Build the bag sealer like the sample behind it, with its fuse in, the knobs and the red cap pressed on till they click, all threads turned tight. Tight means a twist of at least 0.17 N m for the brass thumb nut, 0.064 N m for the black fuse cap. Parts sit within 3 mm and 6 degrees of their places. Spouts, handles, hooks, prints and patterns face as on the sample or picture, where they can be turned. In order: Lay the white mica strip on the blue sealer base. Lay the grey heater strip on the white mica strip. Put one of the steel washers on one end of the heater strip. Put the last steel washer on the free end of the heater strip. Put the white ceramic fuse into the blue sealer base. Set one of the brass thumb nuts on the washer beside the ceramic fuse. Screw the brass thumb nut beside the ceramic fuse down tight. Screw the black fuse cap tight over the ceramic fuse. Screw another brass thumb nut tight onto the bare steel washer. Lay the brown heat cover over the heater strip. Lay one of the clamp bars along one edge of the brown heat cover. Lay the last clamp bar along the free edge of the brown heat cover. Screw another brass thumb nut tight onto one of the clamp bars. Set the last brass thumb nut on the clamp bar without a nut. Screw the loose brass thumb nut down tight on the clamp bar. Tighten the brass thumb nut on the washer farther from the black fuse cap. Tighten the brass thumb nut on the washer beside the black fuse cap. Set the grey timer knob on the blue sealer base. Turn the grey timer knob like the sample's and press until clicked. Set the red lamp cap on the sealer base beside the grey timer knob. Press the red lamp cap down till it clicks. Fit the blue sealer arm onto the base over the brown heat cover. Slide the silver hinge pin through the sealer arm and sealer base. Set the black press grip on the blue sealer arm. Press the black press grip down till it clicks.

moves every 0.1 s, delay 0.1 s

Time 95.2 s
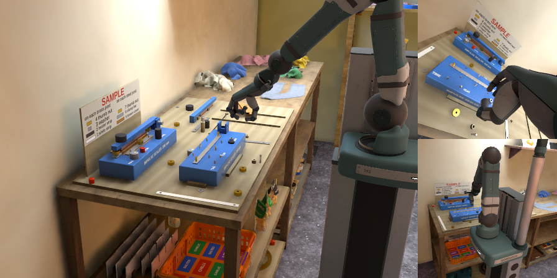C522 R527628604500600499413500550010t517529606i517565608m506543574e614518564

B574501505
B575500503
B575500502
B576500504
B576501505
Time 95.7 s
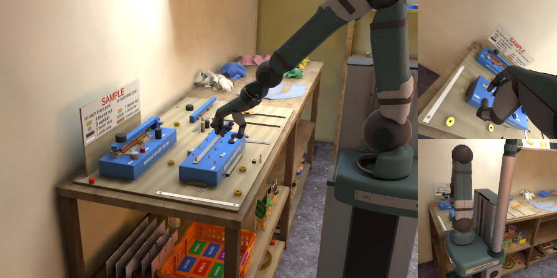C522 R514628565500600499413500548010t517529606i517565608m506543574e602518526

B576501505
B575500504
B574500503
B573500505
B571501505
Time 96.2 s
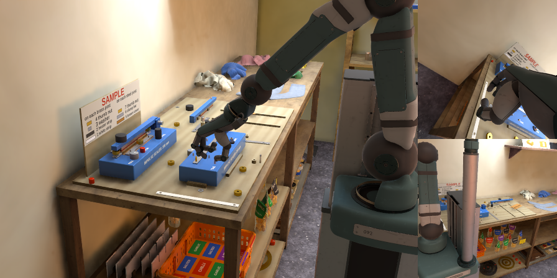C522 R501628525500600499412500547010t517529606i517565608m506543574e589518488

B568500504
B566500503
B563500503
B560500504
B557500504
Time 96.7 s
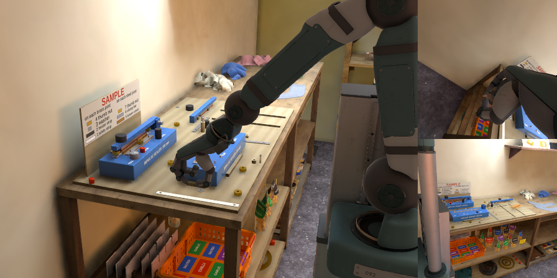C522 R491628490500600499411500546010t517529606i517565608m506543574e579518453

B553500504
B548500504
B544500503
B539500503
B534500502
